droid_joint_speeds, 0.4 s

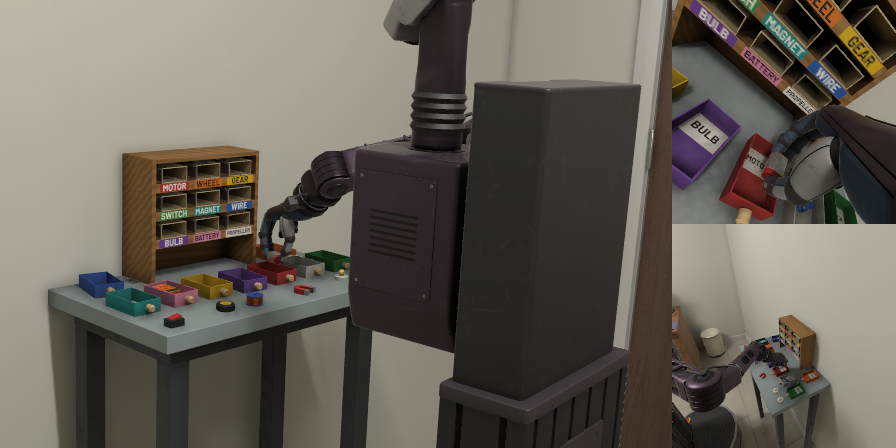R joints 107 65 -118 113 46 -55 75, 542 -273 897, 16 -2 -99, 98 -14 16, 20, tips 13 22 104, 20 55 105, 5 55 105, -9 34 48, -18 34 44. Torso joints 578. Base. Camera -572 975 1297, 61 -77 -20, -78 -63 5

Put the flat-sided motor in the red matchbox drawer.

[-0.04, -0.07, 0.02, -0.03, -0.06, -0.08, 0.14, 0.93, 0.000, 0.000, 0.000, 0.000, 0.000, 0.000, 0.000, 0.000, 0.000, 0.001, 0.002, -0.002, -0.001, 0.002, -0.002, 0.000, 0.000, 0.000, 0.000]
